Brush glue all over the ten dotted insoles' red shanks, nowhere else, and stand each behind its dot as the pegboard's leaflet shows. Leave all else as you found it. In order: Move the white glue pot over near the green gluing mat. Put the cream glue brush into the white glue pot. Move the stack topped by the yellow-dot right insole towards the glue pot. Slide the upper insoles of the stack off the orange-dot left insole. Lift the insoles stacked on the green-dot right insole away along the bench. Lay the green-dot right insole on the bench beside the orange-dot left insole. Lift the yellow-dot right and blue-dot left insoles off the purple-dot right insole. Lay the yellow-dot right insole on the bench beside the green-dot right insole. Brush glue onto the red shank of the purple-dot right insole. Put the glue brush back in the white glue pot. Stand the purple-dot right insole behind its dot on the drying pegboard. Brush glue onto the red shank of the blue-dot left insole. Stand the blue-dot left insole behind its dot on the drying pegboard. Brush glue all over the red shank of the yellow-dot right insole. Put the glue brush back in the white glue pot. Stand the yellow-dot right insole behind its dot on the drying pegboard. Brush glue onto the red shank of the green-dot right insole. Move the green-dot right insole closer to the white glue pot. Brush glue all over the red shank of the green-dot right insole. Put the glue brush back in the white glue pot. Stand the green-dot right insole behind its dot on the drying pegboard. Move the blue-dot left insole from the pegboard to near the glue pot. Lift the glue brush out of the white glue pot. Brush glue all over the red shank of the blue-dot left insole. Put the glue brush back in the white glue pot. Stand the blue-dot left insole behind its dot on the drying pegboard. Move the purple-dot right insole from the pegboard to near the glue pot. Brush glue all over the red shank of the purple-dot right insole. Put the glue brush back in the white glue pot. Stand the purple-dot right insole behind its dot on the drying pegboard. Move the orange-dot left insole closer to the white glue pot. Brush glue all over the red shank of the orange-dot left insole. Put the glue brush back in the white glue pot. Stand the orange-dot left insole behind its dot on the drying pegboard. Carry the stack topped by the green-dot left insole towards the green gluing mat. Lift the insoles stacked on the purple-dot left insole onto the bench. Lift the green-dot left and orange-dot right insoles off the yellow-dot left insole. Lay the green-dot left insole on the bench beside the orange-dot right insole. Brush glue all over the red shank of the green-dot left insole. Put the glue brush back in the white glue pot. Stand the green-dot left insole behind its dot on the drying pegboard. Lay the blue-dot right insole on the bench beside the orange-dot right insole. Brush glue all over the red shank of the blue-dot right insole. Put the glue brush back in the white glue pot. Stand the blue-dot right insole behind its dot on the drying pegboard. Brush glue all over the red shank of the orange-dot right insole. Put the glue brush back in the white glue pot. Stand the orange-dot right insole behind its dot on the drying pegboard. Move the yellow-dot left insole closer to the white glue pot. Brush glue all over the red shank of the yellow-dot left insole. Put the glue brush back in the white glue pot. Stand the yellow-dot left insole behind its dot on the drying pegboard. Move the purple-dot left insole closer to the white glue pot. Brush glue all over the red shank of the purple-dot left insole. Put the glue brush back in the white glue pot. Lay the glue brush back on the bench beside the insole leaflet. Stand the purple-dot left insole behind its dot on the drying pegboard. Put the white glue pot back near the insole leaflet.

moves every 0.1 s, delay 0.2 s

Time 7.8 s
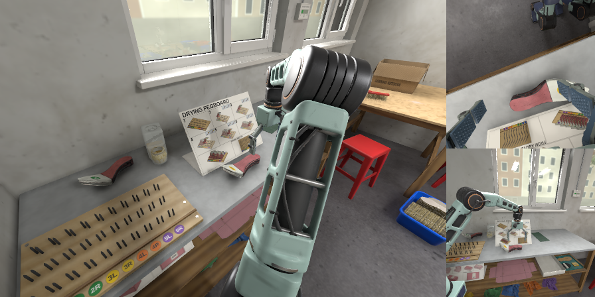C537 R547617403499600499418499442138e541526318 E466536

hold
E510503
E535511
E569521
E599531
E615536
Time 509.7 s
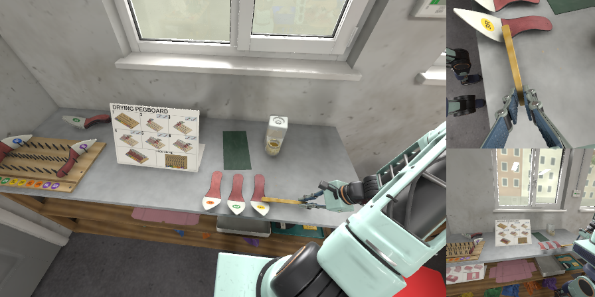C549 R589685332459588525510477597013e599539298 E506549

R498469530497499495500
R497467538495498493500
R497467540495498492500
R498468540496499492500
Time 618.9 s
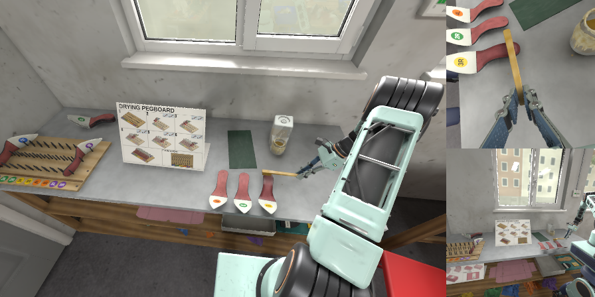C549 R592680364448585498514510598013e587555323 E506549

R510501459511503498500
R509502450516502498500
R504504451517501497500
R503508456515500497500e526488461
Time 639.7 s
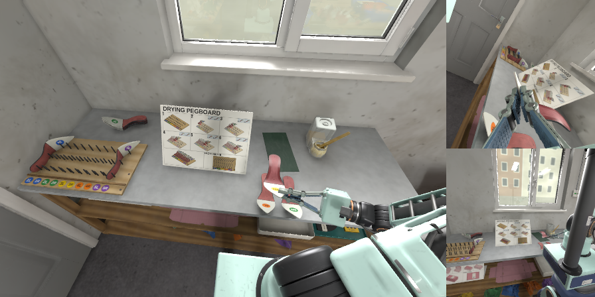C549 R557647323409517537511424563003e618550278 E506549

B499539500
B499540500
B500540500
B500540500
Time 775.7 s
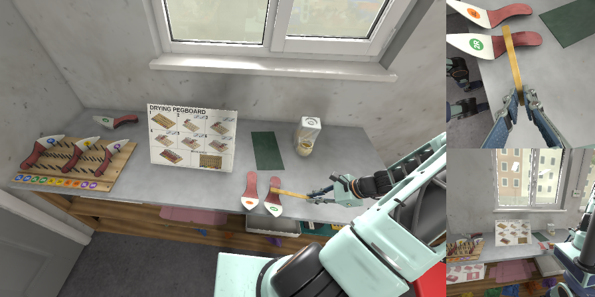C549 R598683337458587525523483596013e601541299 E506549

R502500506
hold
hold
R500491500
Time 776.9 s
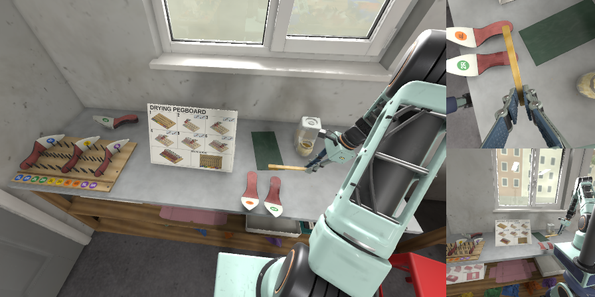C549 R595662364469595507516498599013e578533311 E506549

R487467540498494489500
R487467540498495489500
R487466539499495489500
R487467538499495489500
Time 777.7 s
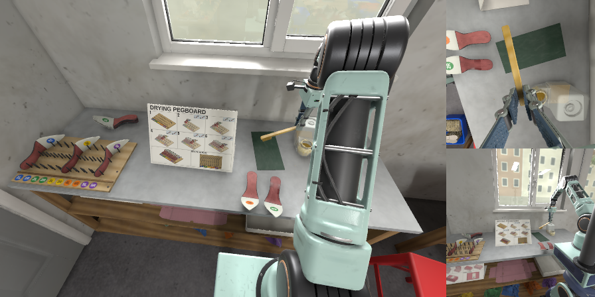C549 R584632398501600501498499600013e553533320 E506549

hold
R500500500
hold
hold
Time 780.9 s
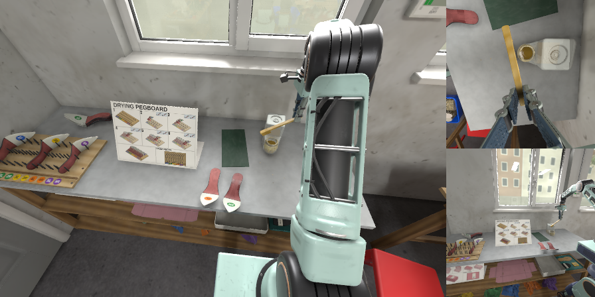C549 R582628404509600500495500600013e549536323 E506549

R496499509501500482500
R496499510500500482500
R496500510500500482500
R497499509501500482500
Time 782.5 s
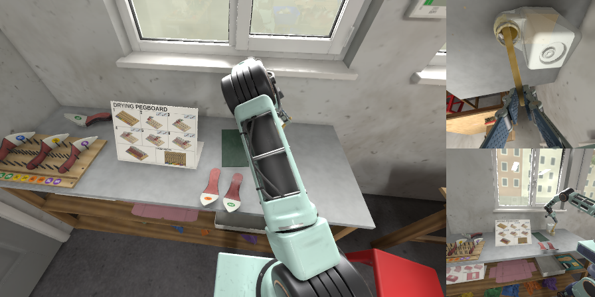C549 R577643413564577502496500600013e519555331 E506549

R507511500500500508500
R508509500500499508500
R509509500500499508500
R509509500500500508500
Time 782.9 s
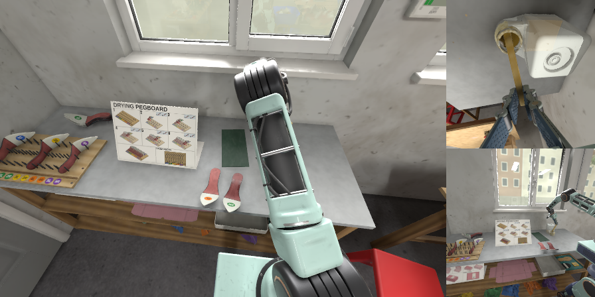C549 R580650413555583502496500600013e525555333 E506549

R508507501500500507500
R506506500500500506500
R503503500
R501501500500500501519
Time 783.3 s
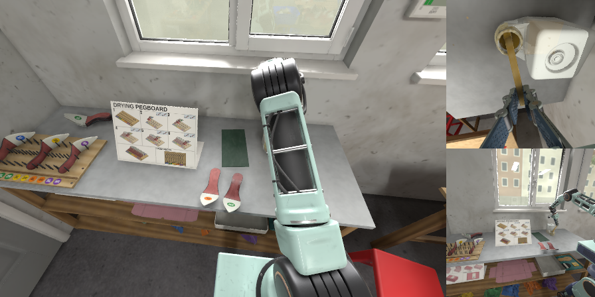C549 R583653414545589502495500600013e533554334 E506549

hold
hold
hold
hold
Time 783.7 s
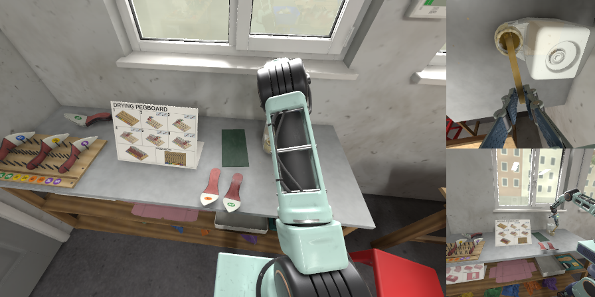C549 R584654414543590502495500600021e535554334 E506549

hold
hold
hold
hold
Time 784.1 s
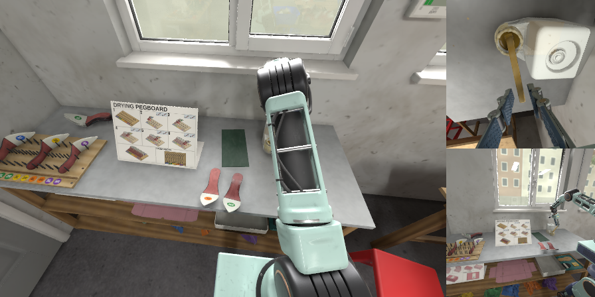C549 R584654414543590502495500600032e535554334 E506549

hold
R499499500
R497494500
R495488500500500501514
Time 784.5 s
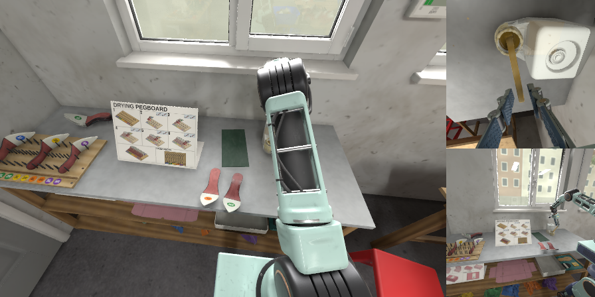C549 R584654414543590502495500600032e535554334 E506549

R496483500500500506500
R499481500499500513500
R507488500499500520500
R514496500499500526500
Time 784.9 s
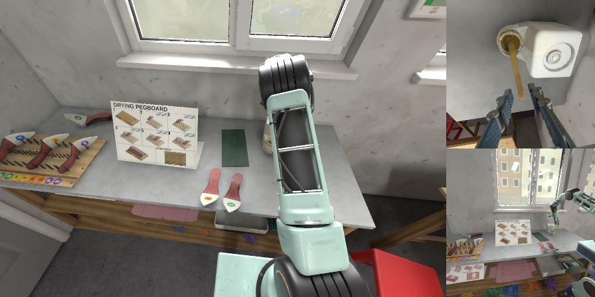C549 R583649414539592502495500600040e537551333 E506549

R517499500499500528500
R516499501500500526500
R512500500500500520500
R508500500500500513500
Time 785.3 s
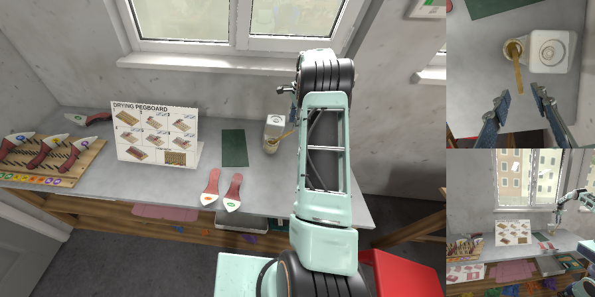C549 R586646414511599500495501600046e557553333 E506549

R503500500500500506500
hold
hold
hold
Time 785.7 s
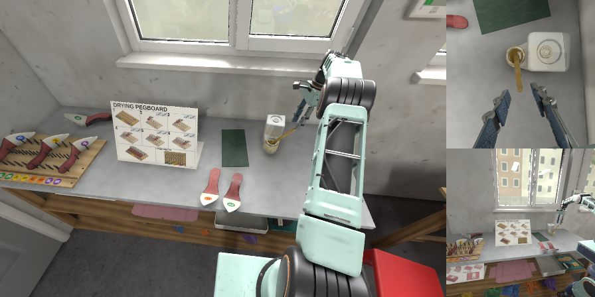C549 R590646414485599499495500600046e569562334 E506549

hold
hold
hold
hold
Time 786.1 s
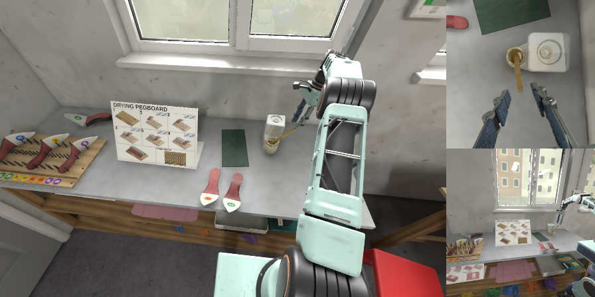C549 R590646414485599499495500600046e570562334 E506549

hold
hold
hold
hold
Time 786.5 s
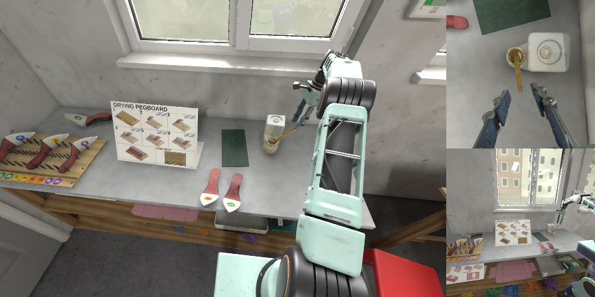C549 R590646414485599499495500600046e570561334 E506549

R499503500498503500490
R498507500497506500500
R497513501498505500500
R497516500498503500500
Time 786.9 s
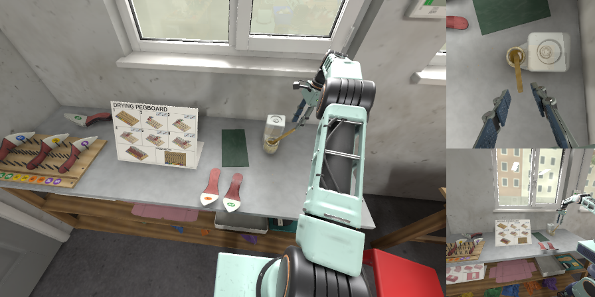C549 R590646414485599498497501600046e570563334 E506549

R497518500
R497518500
R497515500
R498512499
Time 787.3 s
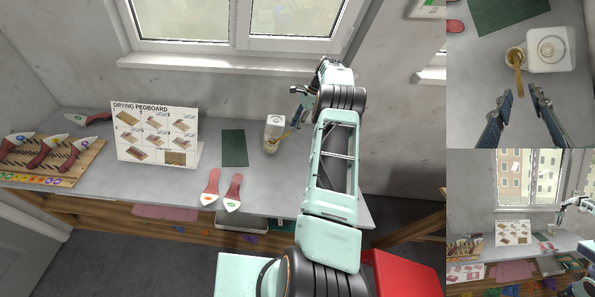C549 R589653414485599496502504600036e569567336 E506549

R499507500
R500502500
hold
R500500500500500500474
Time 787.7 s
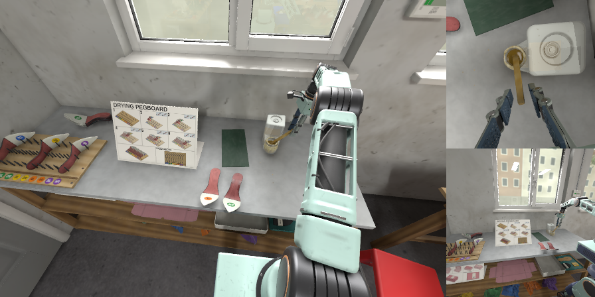C549 R588658414485599496502504600036e569568336 E506549

hold
hold
hold
hold
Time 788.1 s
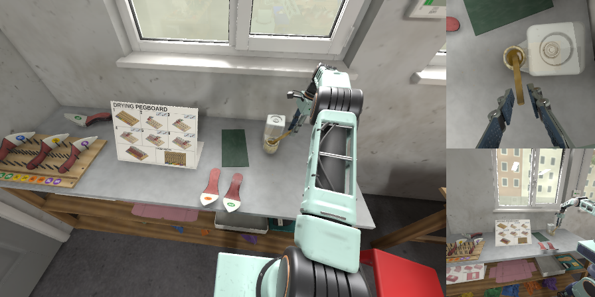C549 R588658414485599496502504600026e569568337 E506549

hold
R500500500500500500497
R500500500500500500497
R500500500500500500506
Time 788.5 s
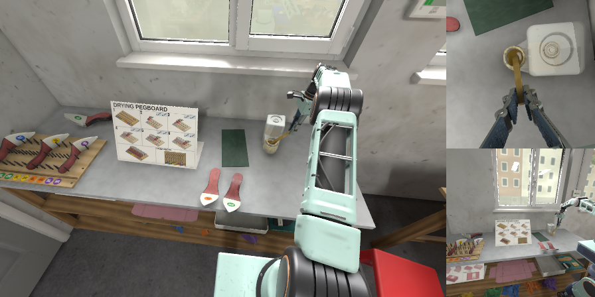C549 R588658414485599496502504600013e569568337 E506549

hold
hold
hold
hold
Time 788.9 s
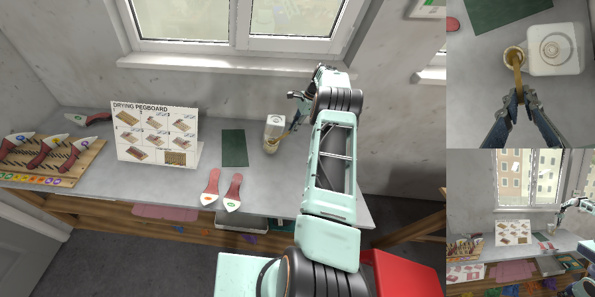C549 R588658414485599496502504600013e569568337 E506549

hold
hold
hold
R499500500
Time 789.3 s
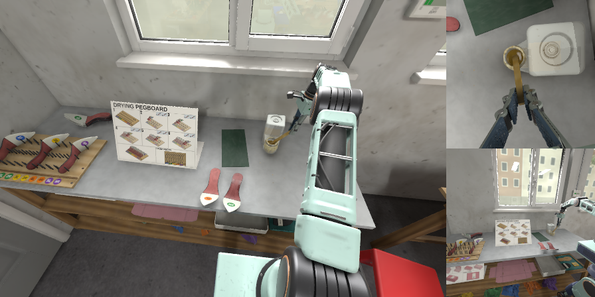C549 R588658414485599496502504600013e569568337 E506549

hold
hold
R500500500
R499499500
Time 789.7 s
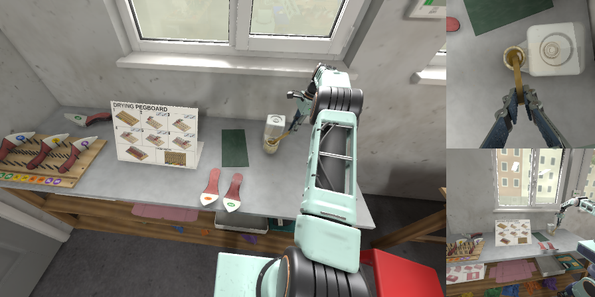C549 R588658414485599496502504600013e569568337 E506549

R496496500501500497500
R493491500501499493500
R490487499501498490500
R490486499501498489500
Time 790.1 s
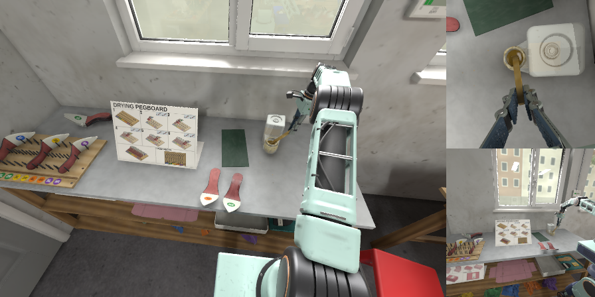C549 R587657414486599497502504600013e567566336 E506549

R490486500501498489500
R490486500501498489500
R490484500501498490500
R491481500501499491500
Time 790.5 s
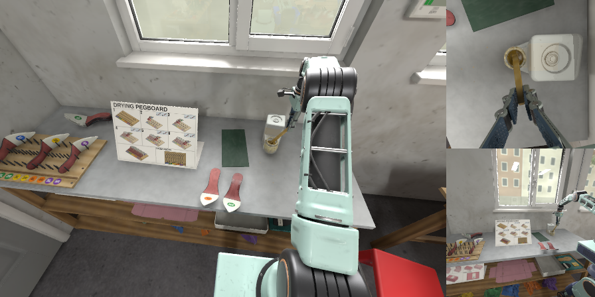C549 R583652414502600499500501600013e557555334 E506549

R494477500500500491500
R495476499500500491500
R496480500500500493500
R498486500499500496500
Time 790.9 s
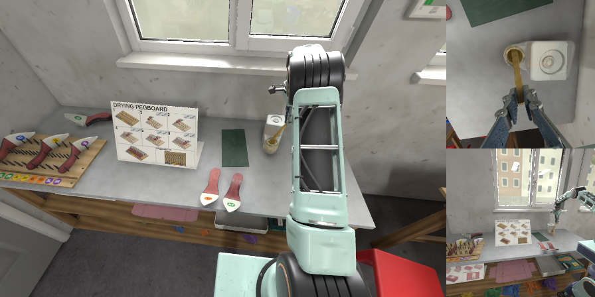C549 R579643414517599501498500600013e547548332 E506549

R499493500499500498500
R499498500500500499500
R499498500
R499498500500500499500
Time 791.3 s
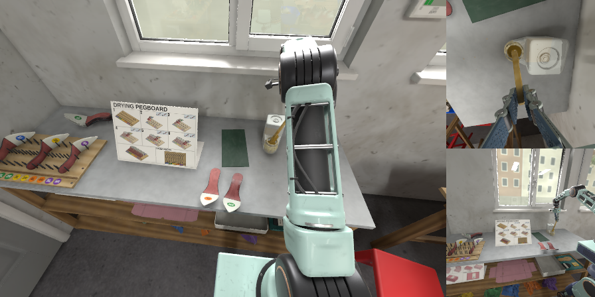C549 R578637413524597500498500600013e543546330 E506549

R499498500
R499498500
R499497500
R499497500500500499500
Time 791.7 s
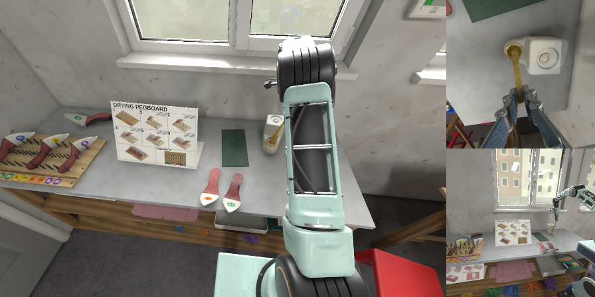C549 R578636414525597501498500600013e542545330 E506549

R499498500
R499499500
R500498500
R499497500500500499500
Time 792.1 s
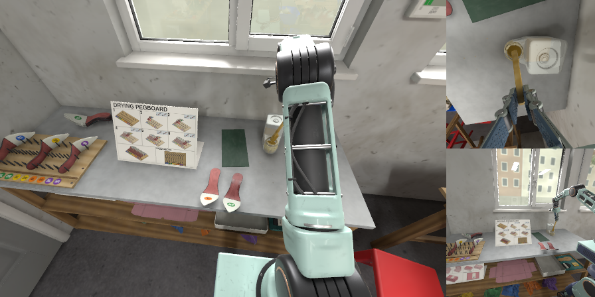C549 R577635414526596501498500600013e541545330 E506549

hold
R499498500
R499498500
R499498500500500499500
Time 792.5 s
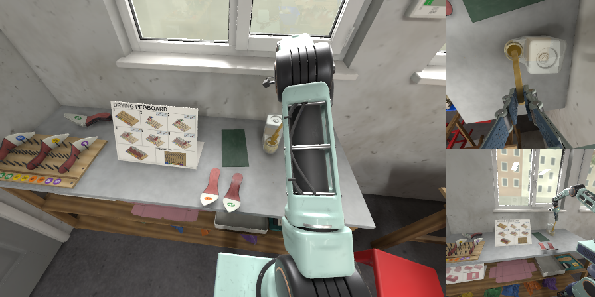C549 R577634414527596501498500600013e541545330 E506549

R498498500
R498498500
R499498500
R500498500500500499500
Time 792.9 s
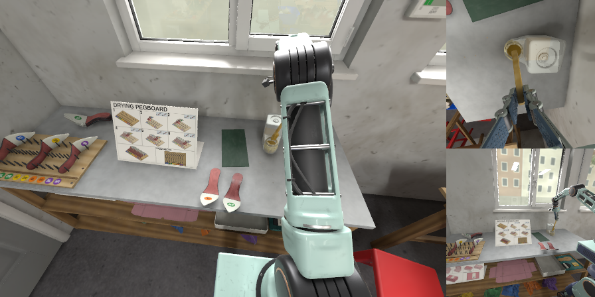C549 R576633414528596501498500600013e540545329 E506549

R499498500
R499498500
R499498500
R499498500500500499500
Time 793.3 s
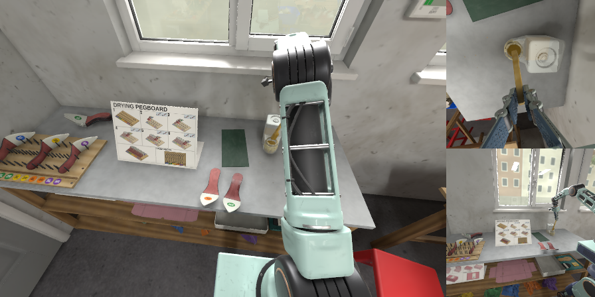C549 R576632414529596501498500600013e539544329 E506549

R499498500
R499498500
R499498500
R499498500500500499500
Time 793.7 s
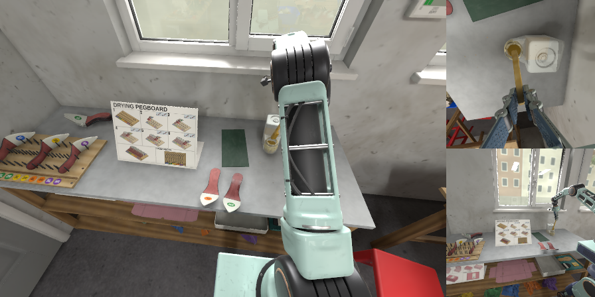C549 R576631414530595501498500600013e539544329 E506549

R499498500
R499498500
R500497500
R500497499
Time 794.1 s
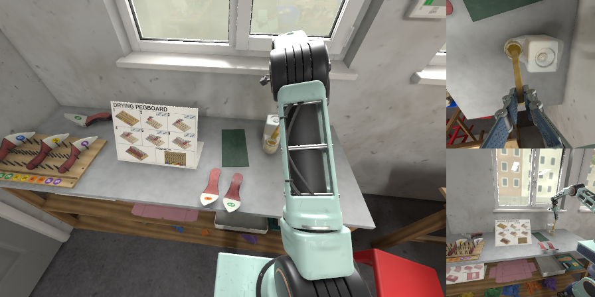C549 R575631414531595501498500600013e538544329 E506549

R500493497
R502491493501501503500
R507498482503502509500
R513508471504502515500
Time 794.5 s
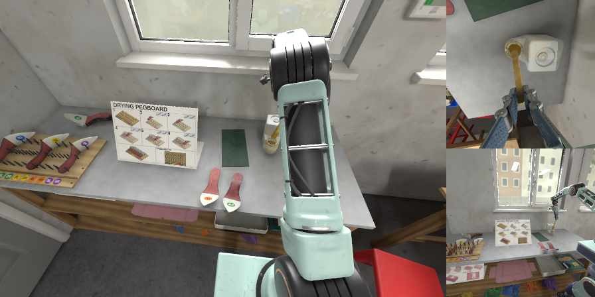C549 R575629413531595501498500600013e538543328 E506549

R514514466504502518500
R513516466504503519500
R513519465503503519500
R514519466503503518500
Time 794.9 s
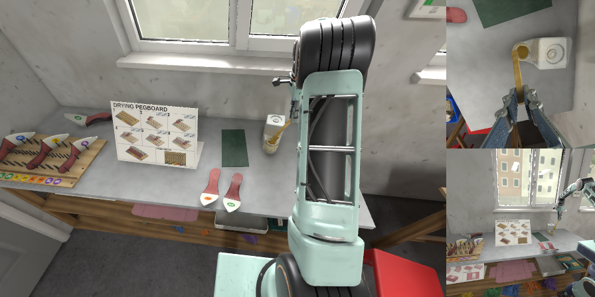C549 R580631402512599505501495600013e547532320 E506549

R514520467503503518500
R513521467502502518500
R514524466502502518500
R514525466502503518500
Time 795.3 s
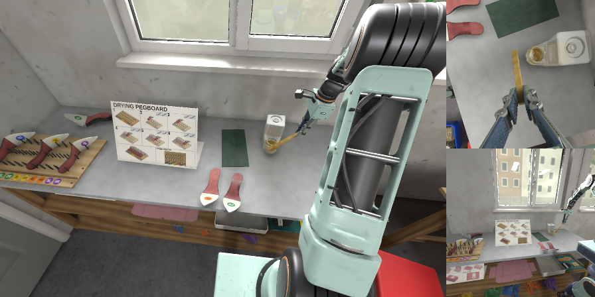C549 R586639387485598510508491599013e562527312 E506549

R514526466502503518500
R514527466502502518500
R514529466502502518500
R514530466501502518500
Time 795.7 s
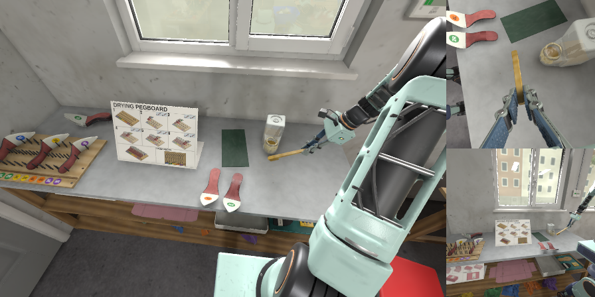C549 R591649374462592514514491599013e579531308 E506549

R514531466501502518500
R514532467501502518500
R513534466500502518500
R513534467500502516500
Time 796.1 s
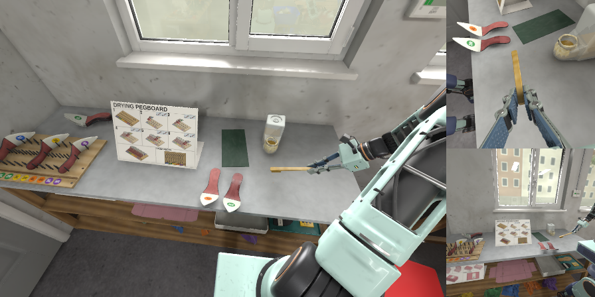C549 R598663358437575518520494598013e599545305 E506549

R510527475500501512500
R506518484500500508500
R502510492
hold
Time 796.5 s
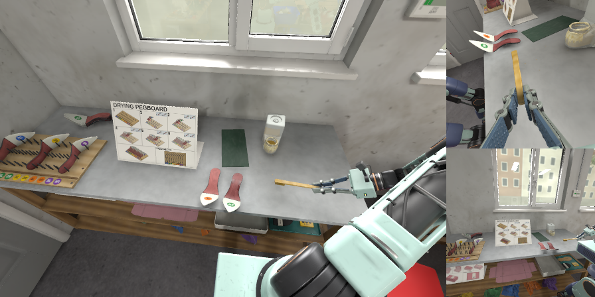C549 R604677345421558520523499597013e615566301 E506549

hold
R500500500500500500500
B500502500
B500506500
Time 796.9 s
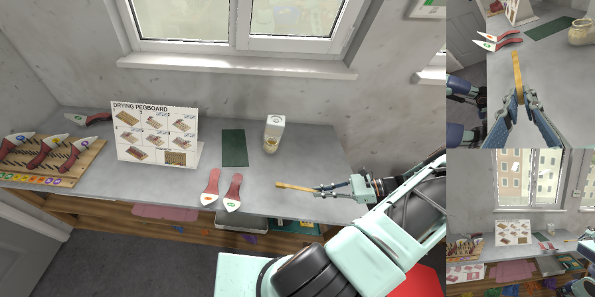C549 R605679343419555519523500597013e617570300 E506549

B500511500
B500516500
B500521500
B500526500
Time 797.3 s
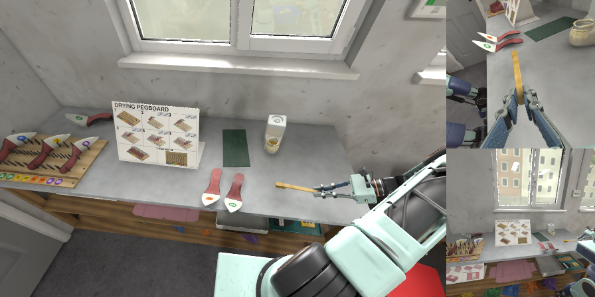C549 R604679343419555519523500597013e617570300 E506549

B500530500
B500533500
B500534500
B500535500
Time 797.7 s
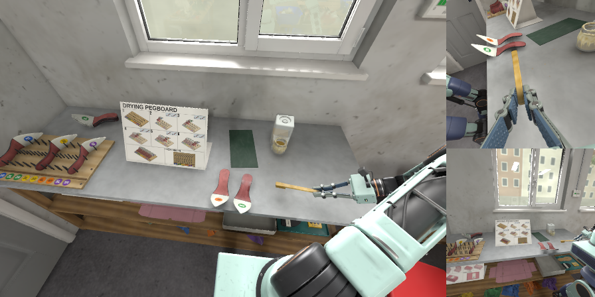C549 R604679343419555519523500597013e617570300 E506549

B501535500
B501535500
B500533500
B500531500
